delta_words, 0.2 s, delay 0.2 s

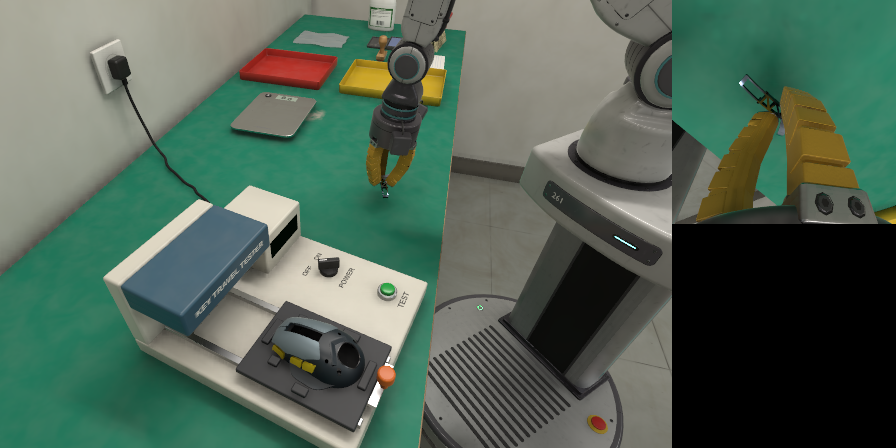R 104 487 687, -9 99 3, -89 -10 44, 13. Camera 533, 1 66 75, 100 -2 0

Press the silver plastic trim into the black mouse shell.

R up 6 away 1 tipleft 1 close 4
